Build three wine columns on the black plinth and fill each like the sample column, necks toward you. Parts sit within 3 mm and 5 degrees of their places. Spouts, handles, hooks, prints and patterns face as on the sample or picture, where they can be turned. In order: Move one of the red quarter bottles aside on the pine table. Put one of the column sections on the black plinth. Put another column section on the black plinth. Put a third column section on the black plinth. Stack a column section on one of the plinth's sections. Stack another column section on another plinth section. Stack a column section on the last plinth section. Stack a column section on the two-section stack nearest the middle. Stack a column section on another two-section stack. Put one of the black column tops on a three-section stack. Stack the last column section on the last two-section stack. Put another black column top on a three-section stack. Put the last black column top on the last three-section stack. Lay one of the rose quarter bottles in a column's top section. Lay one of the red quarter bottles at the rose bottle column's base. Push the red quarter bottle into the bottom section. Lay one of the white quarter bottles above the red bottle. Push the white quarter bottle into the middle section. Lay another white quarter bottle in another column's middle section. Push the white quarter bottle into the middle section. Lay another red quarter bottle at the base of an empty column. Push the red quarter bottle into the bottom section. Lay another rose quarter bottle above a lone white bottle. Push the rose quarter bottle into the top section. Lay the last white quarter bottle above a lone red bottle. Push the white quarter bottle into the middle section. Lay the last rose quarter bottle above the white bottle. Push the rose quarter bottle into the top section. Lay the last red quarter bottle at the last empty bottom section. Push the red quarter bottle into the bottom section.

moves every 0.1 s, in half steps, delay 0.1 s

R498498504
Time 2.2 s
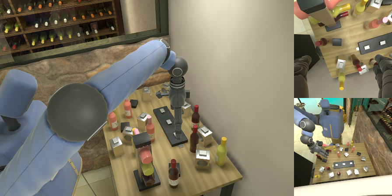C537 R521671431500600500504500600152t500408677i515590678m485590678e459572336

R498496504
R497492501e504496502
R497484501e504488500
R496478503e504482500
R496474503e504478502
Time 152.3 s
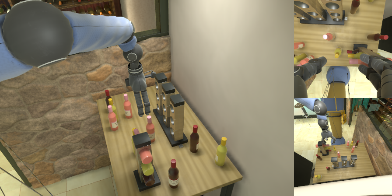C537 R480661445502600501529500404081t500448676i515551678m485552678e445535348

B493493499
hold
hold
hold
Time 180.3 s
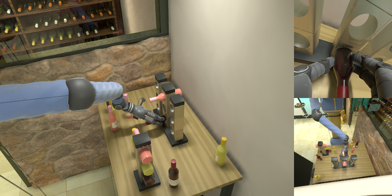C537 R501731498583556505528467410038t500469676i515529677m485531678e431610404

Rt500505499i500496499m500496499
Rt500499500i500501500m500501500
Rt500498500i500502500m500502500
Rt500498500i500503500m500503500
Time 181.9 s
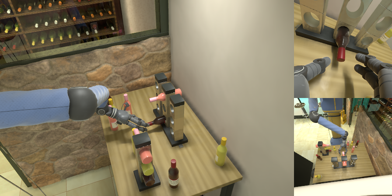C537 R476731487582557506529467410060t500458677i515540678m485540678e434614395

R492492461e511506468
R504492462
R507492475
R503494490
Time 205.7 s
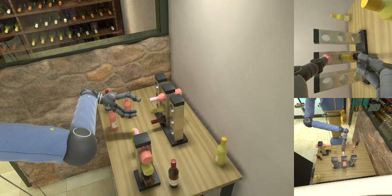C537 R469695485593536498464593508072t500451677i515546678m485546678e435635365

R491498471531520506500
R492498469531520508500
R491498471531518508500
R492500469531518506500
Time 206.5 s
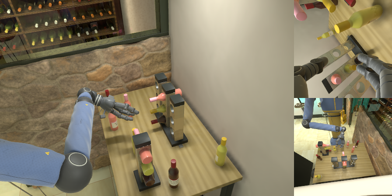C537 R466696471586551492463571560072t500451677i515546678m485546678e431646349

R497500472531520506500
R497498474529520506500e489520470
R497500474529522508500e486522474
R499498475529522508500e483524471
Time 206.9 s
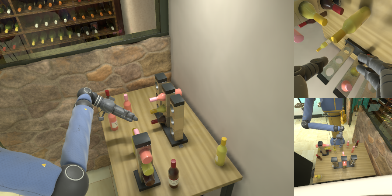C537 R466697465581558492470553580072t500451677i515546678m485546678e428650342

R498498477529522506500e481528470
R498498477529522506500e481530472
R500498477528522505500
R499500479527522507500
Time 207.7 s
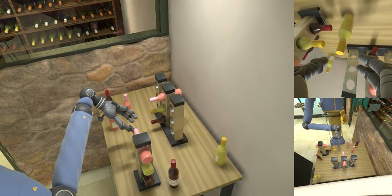C537 R467698455570571494499510600072t500451677i515546678m485546678e419663332

R499504487520518503500
R500504492512514501500
hold
R498500501502502501500
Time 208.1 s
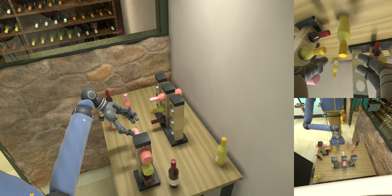C537 R467699453568573494509499600072t500451677i515546678m485546678e417665330

hold
hold
R496516499498500499500t500504500i500496500m500496500
R496540499t500505500i500495500m500495500
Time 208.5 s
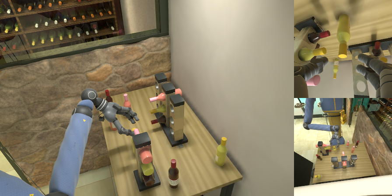C537 R467701452568573494509499600071t500452677i515546678m485545678e416666330

R496560499498500499500t500505500i500495500
R496568499498500499500t500505500i500495500m500495500
R496572499t500505500i500495500m500495500
R496564501t500505500i500495500
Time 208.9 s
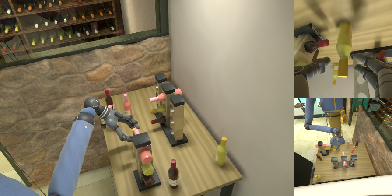C537 R467716452568573493510501600058t500459677i515539678m485539678e412670330

R496550501t500505500i500495500m500496500
R496538501t500505500i500495500m500496500
R498524501t500505500i500495500m500496500
R498512501t500505500i500495500m500496500
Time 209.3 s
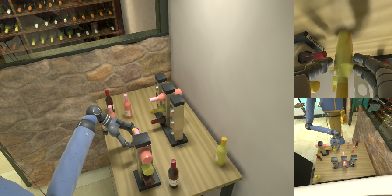C537 R467725452568573493510500600047t500465677i515534678m485535678e409674330

Rt500505500i500495500m500496500
R496500501500502500500t500505500i500500499m500496500
Rt500504499i500497499m500498500
Rt500512496i500491497m500493498
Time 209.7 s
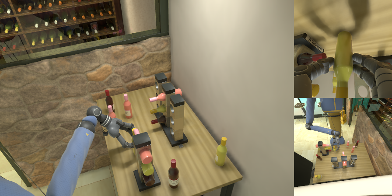C537 R467726452568573493511500599042t500468677i515532678m485533678e409674330

Rt500519493i500484496m500486496
Rt500520493i500483496m500485496
R497496503i500483496m500485496
R497488503498496499500
R497478503494494498500
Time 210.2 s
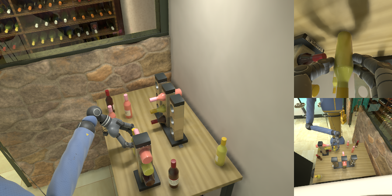C537 R467725452568573493509501600039t500469676i515531678m485532677e409674330

R498476508488488499500
R496480514484480500500
R492484521480474499500
R492484529476470496500
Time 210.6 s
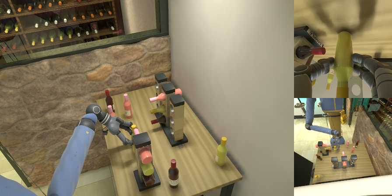C537 R467722454569572494496513599039t500469676i515531678m485532677e411672331

R493484533477470494500
R493484535477470494500
R493484535477470494500
R490484537477472494500
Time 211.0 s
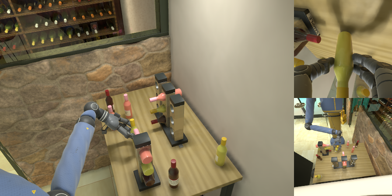C537 R466720462574568498475531592039t500469676i515531678m485532677e415667335

R490484537477472494500
R490484537477470494500
R491482535477470494500
R488480536477470492500
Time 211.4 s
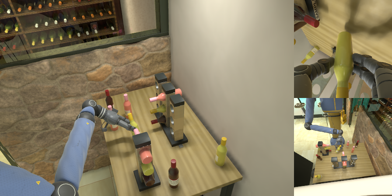C537 R465717469577564502460546579039t500469676i515531678m485532677e419664338

R486480536477472492500
R487480534477472492500
R487480532477472494500
R487478532477472494500
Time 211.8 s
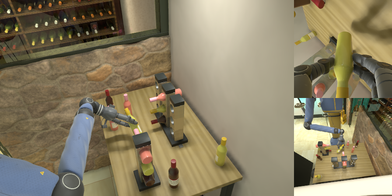C537 R463713477580560509447563556039t500470676i515531678m485532677e424657343

R485478531477470492500
R486476529476470489500
R486478529475472491500
R488478530477472492500
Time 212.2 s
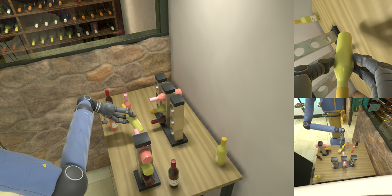C537 R460709484581557516441575531039t500470676i515531678m485532677e427652346

R486478527477470492500
R489476526476470489500
R489480526476472489500
R489480526478472490500
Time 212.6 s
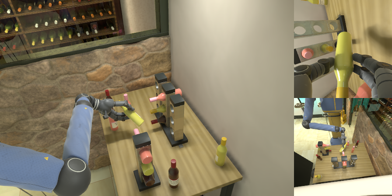C537 R458706490581554524443582504039t500470676i515531678m485532677e431646349

R491482527478472490500e513474506
R493484525476472487500e514472508
R493486525476472487500e518468511
R495486526478472488500e519462513
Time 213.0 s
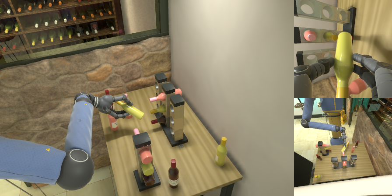C537 R457703496579552532453585478039t500470676i515531678m485532677e434639352

R497488526478472488500
R500492525476472487500
R503494526476472487500
R505496526476472487500
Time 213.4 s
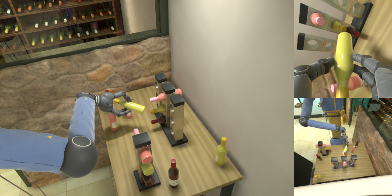C537 R458702502576551540468583455039t500470676i515531678m485532677e439628356

R508502525476472487500
R512504526476472487500
R514506525477472485500
R516508525477472485500
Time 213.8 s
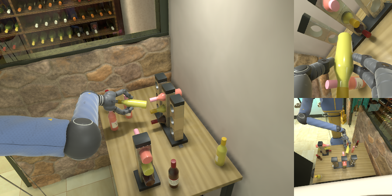C537 R461704508572551547488576436039t500470676i515531678m485532677e443615363

R518508526477472485500
R520510526479472486500
R523510523479474486500
R525510521478474484500
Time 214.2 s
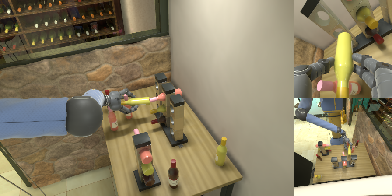C537 R465707513567551553511564424039t500470676i515531678m485532677e444601372

R526508519478476484500
R522504516481480487500
R522500512486488490500
R520496510491494494500
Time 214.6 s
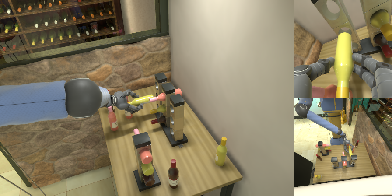C537 R471709517565552556529551419039t500470676i515531678m485532677e444593380

R512496503
R500496500501498498500
hold
hold
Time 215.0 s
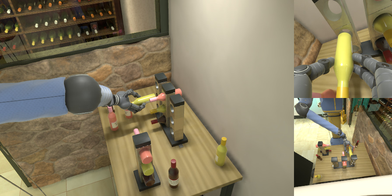C537 R473710517564552556531550419039t500470676i515531678m485532677e444592380

hold
hold
R501496504500502500500
R507496506499504502500
R507496504499506502500
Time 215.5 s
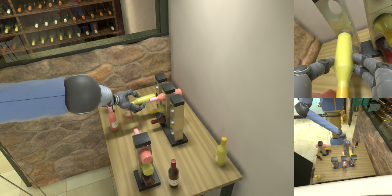C537 R474710518564553556529550419039t500470676i515531678m485532677e444593381

R508498502498504501500
R507496504
R507494506
R507494506
